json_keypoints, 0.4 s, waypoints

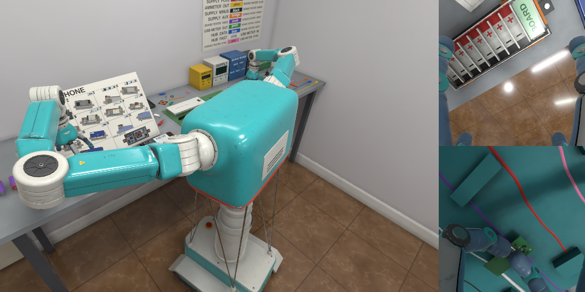R 358 -719 15, 1 0 -100, 16 99 0, 3, tips 0 -11 110, 91 0 113, 0 6 110, -90 0 114. L 423 411 156, 0 0 -100, 0 -100 0, 126, tips 0 73 123, 73 0 123, 0 -73 123, -73 0 123. Base. Camera -316 675 729, 42 -67 -62, -82 -57 6
{"right": {"points": [357.0, -718.8, 135.1, 356.0, -730.2, 15.1, 359.7, -707.3, 15.1], "thumb": [0.0, -10.8, 110.0], "index": [90.8, 0.0, 112.8], "middle": [0.0, 5.8, 109.8], "ring": [-90.0, 0.0, 113.5]}, "left": {"points": [422.8, 411.4, 275.9, 422.6, 338.3, 155.9, 422.6, 484.4, 155.8], "thumb": [0.0, 72.7, 123.1], "index": [72.8, 0.0, 123.1], "middle": [0.0, -72.8, 123.1], "ring": [-72.8, 0.0, 123.1]}, "base": [0.0, 0.0, 0.000]}

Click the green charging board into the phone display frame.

{"right": {"points": [357.2, -719.0, 138.9, 356.5, -729.1, 18.9, 359.8, -708.8, 19.0], "thumb": [0.0, -9.9, 109.5], "index": [86.9, 0.0, 115.8], "middle": [0.0, 4.6, 109.0], "ring": [-86.8, 0.0, 115.5]}, "left": {"points": [422.8, 411.4, 275.7, 422.7, 338.3, 155.7, 422.7, 484.4, 155.7]}}
